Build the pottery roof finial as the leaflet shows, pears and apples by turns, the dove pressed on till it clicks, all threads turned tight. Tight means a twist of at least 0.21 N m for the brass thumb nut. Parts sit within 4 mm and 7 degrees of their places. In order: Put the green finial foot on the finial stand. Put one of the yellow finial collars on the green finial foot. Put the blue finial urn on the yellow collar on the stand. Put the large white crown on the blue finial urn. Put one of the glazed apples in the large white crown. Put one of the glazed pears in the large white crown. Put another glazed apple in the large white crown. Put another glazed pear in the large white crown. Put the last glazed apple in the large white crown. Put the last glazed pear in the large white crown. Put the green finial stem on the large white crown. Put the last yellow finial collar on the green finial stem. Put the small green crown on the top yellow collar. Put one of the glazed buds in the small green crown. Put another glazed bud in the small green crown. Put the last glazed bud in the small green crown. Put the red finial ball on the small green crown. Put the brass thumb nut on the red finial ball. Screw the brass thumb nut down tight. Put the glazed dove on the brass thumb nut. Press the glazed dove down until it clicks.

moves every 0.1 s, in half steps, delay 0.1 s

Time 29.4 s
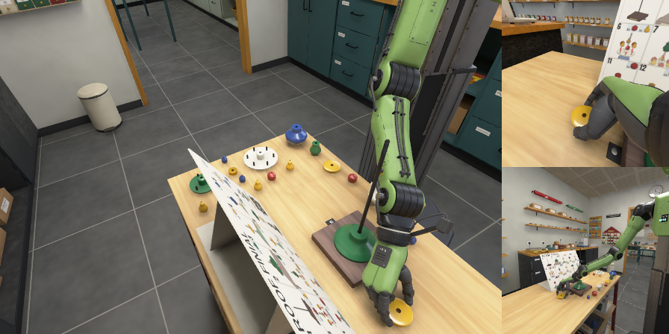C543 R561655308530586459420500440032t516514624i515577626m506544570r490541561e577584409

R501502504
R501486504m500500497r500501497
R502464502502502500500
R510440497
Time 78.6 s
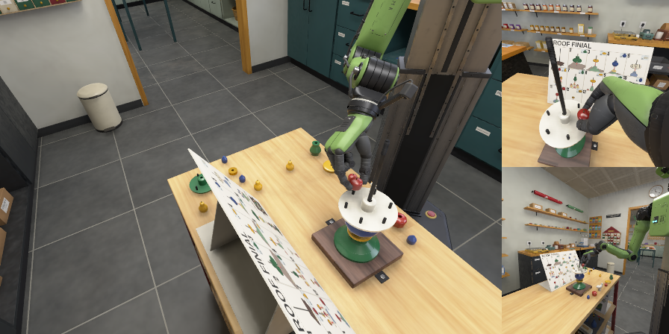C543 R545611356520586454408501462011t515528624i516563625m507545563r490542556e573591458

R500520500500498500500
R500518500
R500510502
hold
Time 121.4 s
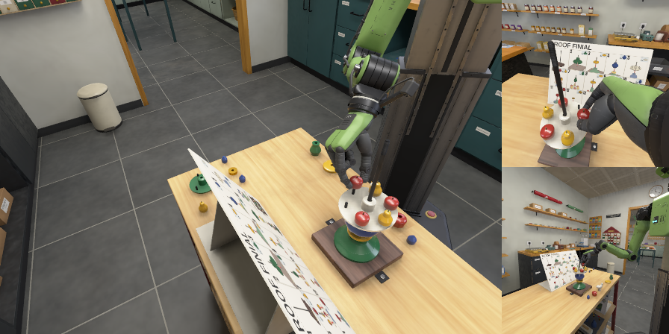C543 R545609356520587454408500461010t515529624i515564625m507544563r490542556e573591458

R498500502
hold
R500500500500500500500
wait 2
R502508500
R504516499
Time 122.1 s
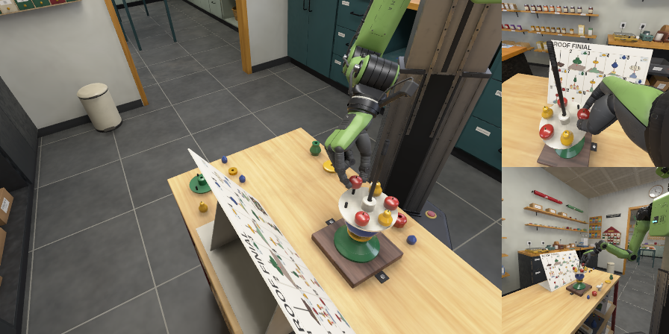C543 R545609357519587454408500461010t515529624i515564625m507544563r490542556e573591458

R502520500498500498500
R500520500
R500518502500498500500
R502518502
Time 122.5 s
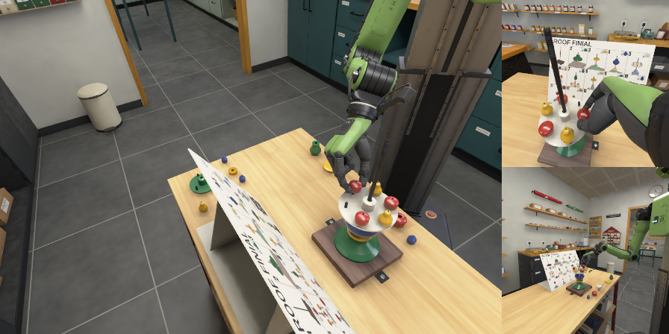C543 R545613356520586453408500461010t515529624i515564625m507544563r490542556e574591459

R502512500
hold
hold
Rt501505499i501494499
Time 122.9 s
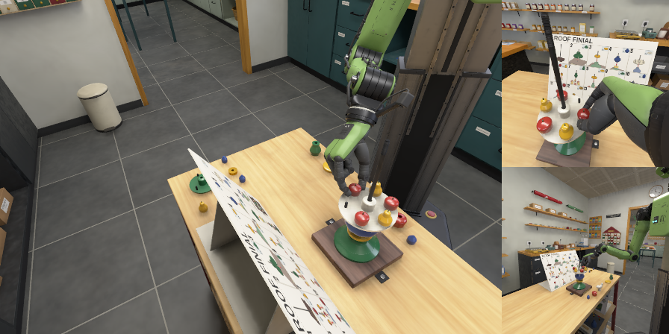C543 R545615357521586454408500460010t515529624i515564625m507544563r490542556e575591460

Rt499500500i500499500
Rt500498500i500501500
Rt500497500i500503500
Rt500496500i500504500
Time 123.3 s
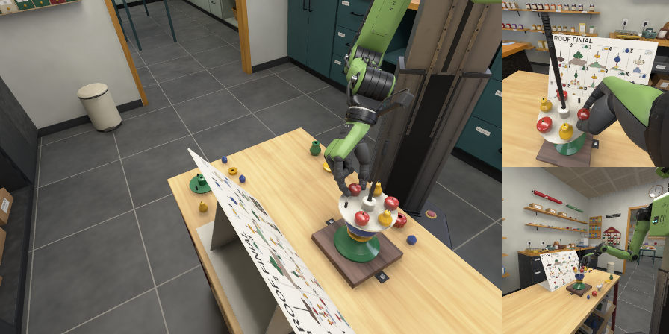C543 R545615357521586454408500460013t515527624i515565626m507544563r490542556e575591460

hold
Ri500503500m500499504r500499504
Rm500499507r500498506
Rm500500508r500498506
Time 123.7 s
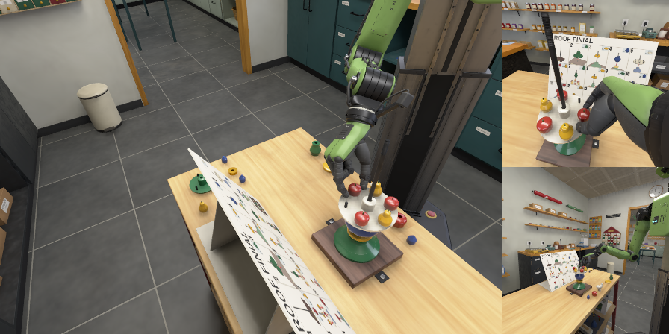C543 R545615357521586454408501460018t515524624i515570626m507543565r490542558e575591460

Rm500500506r500499506
R507498505500498500500m500500502
R518498516500496500500m499500502r500500503
R531498522500494500500m499500502
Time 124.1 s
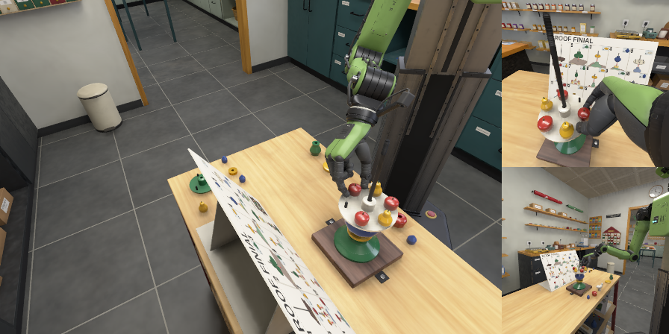C543 R546615357521586454409500459018t515524624i515571626m507543572r490540565e575591460

R540498523500492500500i500499499r500500501
R544498514500490500500i500498499
R543500504500490500500
R530492500500492500500
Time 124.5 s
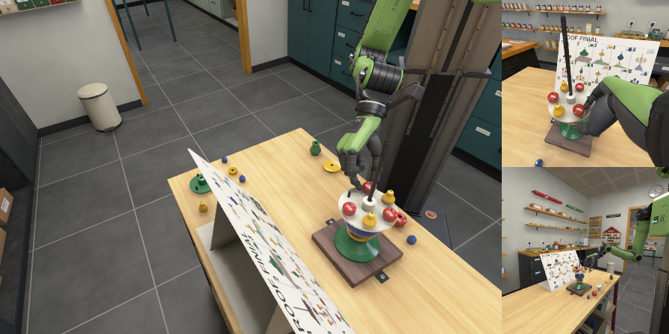C543 R554615361524586455411500454018t515524624i515570625m506543574r490540566e580592465

R514474500500498500500
R502462502502502500500
R496458503502506498500
R481468507506512497500
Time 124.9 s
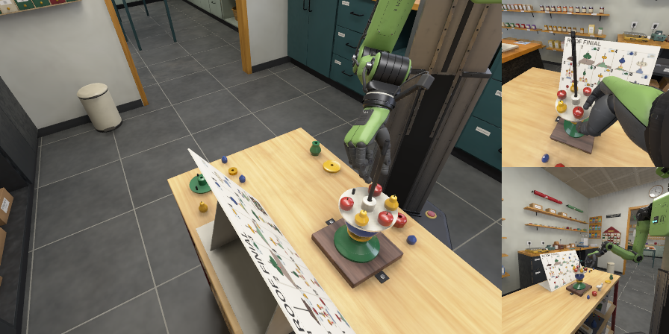C543 R557608362524586456411501454018t515524624i515570625m506543574r490540566e581593463

R456488514512518496500
R432506522514524498500
R419516526512526500500
R415522528508526503500
